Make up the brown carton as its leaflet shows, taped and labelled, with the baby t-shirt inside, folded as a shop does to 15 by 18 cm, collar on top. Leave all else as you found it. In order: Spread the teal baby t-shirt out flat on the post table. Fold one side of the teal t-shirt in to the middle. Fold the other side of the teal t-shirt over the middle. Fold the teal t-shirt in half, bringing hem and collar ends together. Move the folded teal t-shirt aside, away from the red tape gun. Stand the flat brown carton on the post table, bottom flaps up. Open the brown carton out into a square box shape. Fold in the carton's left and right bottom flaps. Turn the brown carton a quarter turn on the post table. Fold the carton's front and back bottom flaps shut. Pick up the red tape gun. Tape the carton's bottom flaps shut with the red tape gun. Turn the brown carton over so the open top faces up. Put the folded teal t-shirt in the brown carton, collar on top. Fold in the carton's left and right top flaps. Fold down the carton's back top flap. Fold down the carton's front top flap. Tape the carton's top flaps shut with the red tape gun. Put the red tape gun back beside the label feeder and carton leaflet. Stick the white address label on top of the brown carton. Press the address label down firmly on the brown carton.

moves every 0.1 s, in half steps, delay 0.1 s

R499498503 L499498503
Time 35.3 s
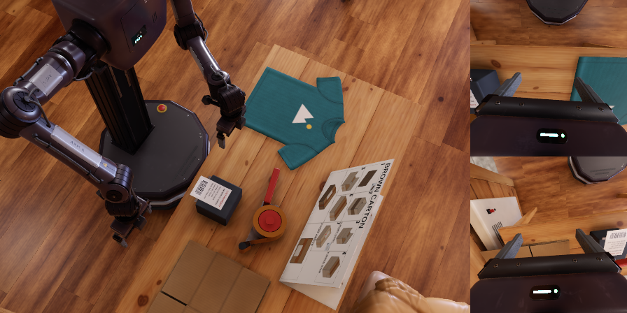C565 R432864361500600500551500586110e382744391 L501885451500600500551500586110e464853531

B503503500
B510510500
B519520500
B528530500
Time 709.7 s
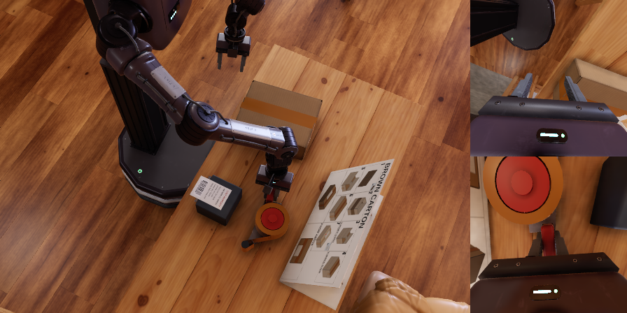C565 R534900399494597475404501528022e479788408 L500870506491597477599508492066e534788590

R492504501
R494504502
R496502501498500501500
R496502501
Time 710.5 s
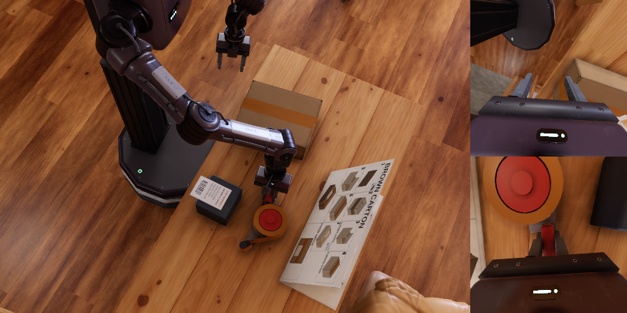C565 R533903399492596475404500529022e480790410 L500870506491597477599508492066e534788590

R496500501
R496502501
R498496501
hold
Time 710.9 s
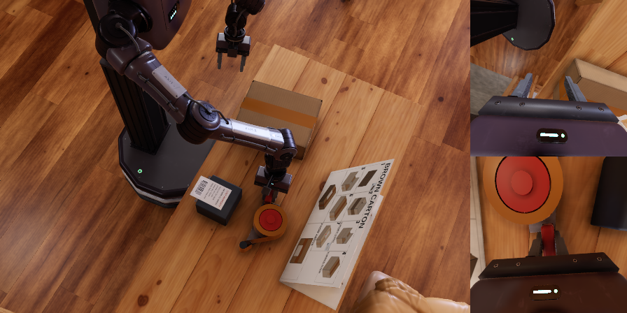C565 R533903399492596475404500529022e480790410 L500870506491597477599507492066e534788590

R498496501
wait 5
R496498501500500500510
R496498501500500500503
R498498501500500500515
hold
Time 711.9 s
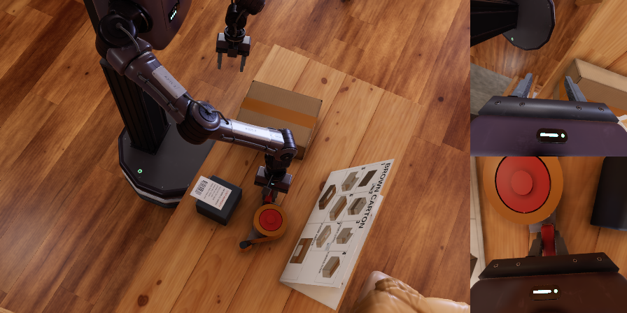C565 R533903399492596475404500529022e480790410 L500870506491597476599507492066e534788590

hold
hold
R496498501499500498513
hold
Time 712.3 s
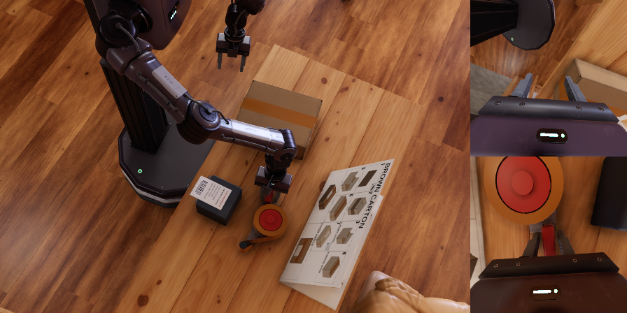C565 R533903399492597475404500529044e479790410 L500870506491597477599508492066e534788590

R498498501500500500500
R498498501
hold
R496492501
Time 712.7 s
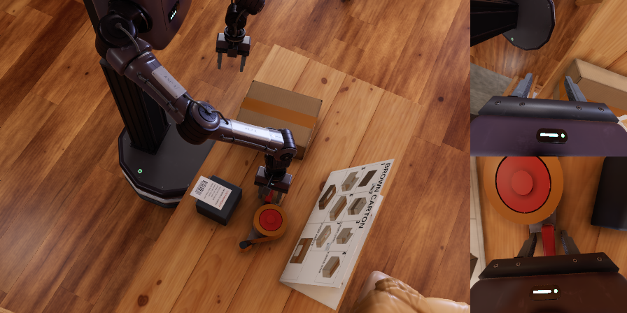C565 R533903399493597475404500529050e480790410 L500870506491597477599508492066e534788590

R496484501
R498474501
R498464501
R498456501
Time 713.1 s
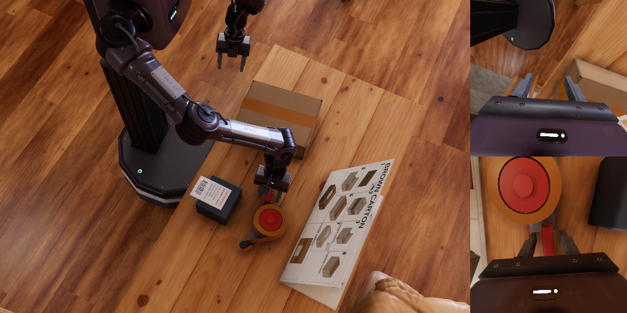C565 R533899399493597475404500528050e478787407 L500870506491597477599508492066e534788590

R496454501
R495452504
R494452502
R496456501
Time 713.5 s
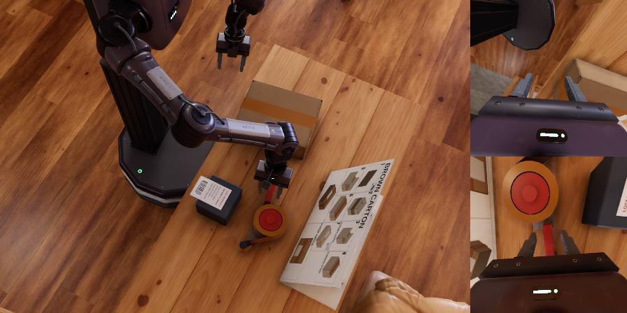C565 R532889399493597475404500528050e476781403 L500870506491597477599508492066e534788590

R496462501
R496478501
hold
R499498503
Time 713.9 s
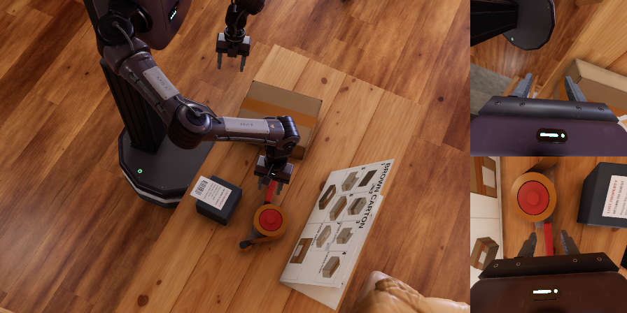C565 R532883399493597475404500529050e475779401 L500870506491597477599508492066e534788590

hold
R496496501500500500497
R492486503499500498497
R489474504498500494500
R480468503497500491500
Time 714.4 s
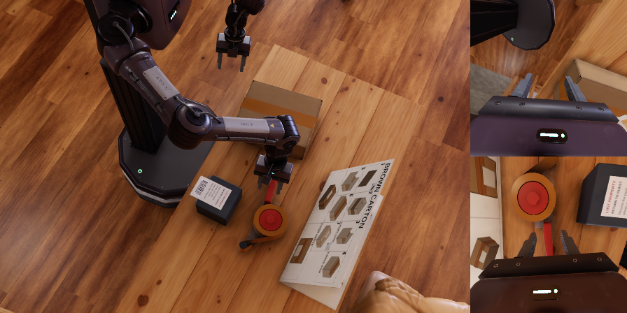C565 R532881399494596474404501528047e473777399 L500870506491597477599508492066e534788590

R474468505497500486500
R468468505497500484500
R463470504496498482496e445476464
R461470505495498479500
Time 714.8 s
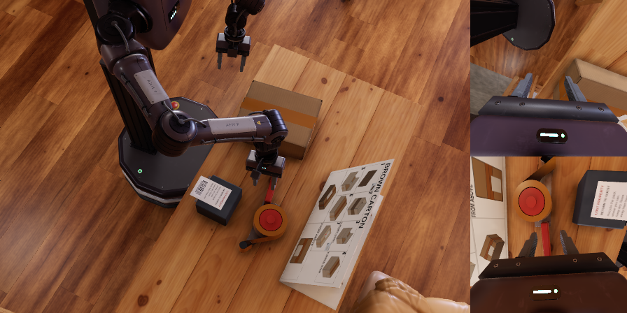C565 R527875400502596472405510528047e465774393 L500870506491597476599508492066e534788590

R458472506494500477500
R454474508493500475500
R451476506493498475497
R451478506493498475500
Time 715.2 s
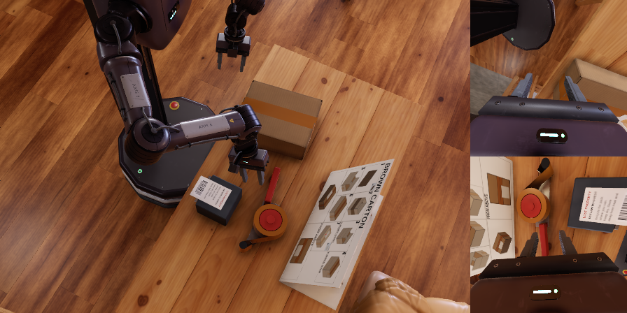C565 R518869401520593468408529527043e449770386 L500870506491597477599508492066e534788590

R454482508495498474500
R456486507495498474500
R458490506493498475500
R458494508494498477500
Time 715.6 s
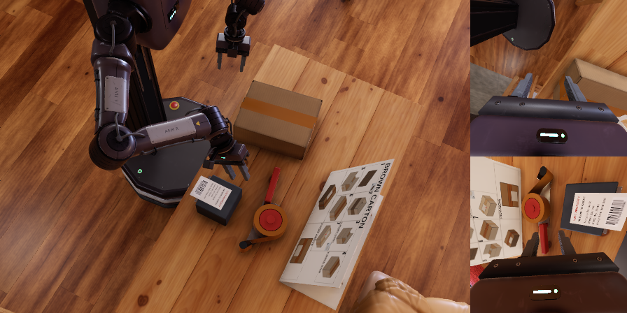C565 R507865402540585464416549523040e424770382 L500870506491597477599508492066e534788590

R459498510495498479497
R461498509495500479500
R464498506495500480500
R466500506495498480495
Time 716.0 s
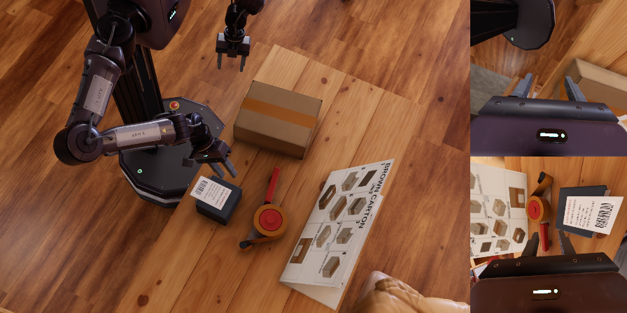C565 R498865404552576461425562521040e407770385 L500870506491597477599507492066e534788590

R464500506495498479500
R461500503495498479500
R456500502494500477500e509522501
R455502503491500474500e518536498
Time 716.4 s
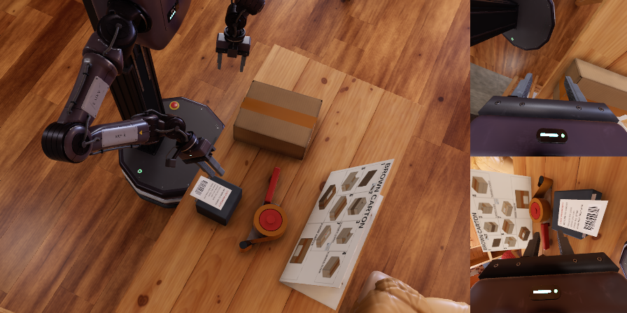C565 R489865404563567460434573518035e405772386 L500870506491597477599507492066e534788589

R453504506491500474500e523544498
R458504506493500475497e520544502
R465504508494498477500e515544505
R468506507495498479496e502546512
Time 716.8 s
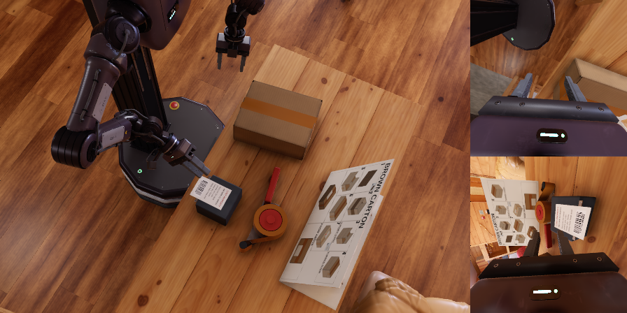C565 R479867405574552457448585514035e408781386 L500870506491597477599507492066e534788589

R475506507495500480500e483542517
R481504507495500485500e467532520
R481504507496500489500e461524522
R481506507498500488500e459522523
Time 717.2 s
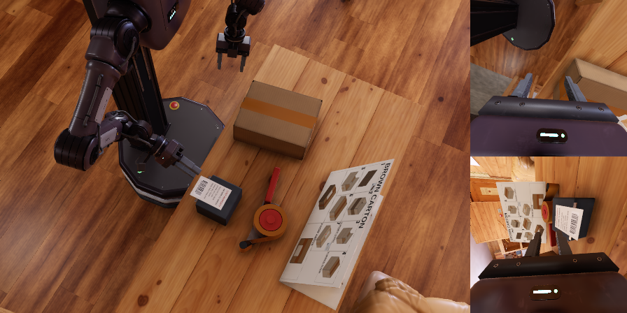C565 R475868406580540456460591510031e402788390 L500870506491597477599507492066e534787590

R483510506497500484500e456530530
R480514505494500483500e454536537
R479518505495500480500e456540543
R479522505495498479497e459542546
